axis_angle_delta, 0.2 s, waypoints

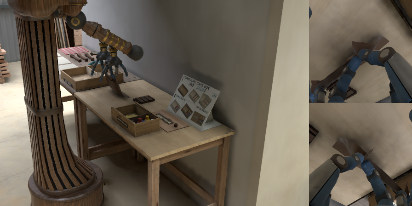R 479 31 1037, 0 0 -100, 0 100 0, 0, tips 0 -5 179, 116 0 177, 0 15 178, -115 0 177. L 479 200 1038, 0 0 -100, -1 100 0, 1, tips 0 8 178, 116 0 177, 0 -12 177, -116 0 177. Base. Camera -839 -2602 2045, 50 77 -39, 84 -54 1

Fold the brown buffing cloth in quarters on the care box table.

right position: -2.0 -1.1 1.6; rotation: -0.68 0.72 0.11 0.4; thumb: 0.0 0.6 -0.4; index: 0.0 0.0 0.0; middle: 0.0 -0.7 -0.3; ring: 0.0 0.0 0.0
left position: -2.0 -1.1 1.6; rotation: 0.11 0.98 -0.18 0.3; gripper: 0.0; thumb: 0.0 -0.4 -0.3; index: 0.0 0.0 0.0; middle: 0.0 0.7 -0.4; ring: -0.1 0.0 -0.1
base: 0.0 0.0 0.0
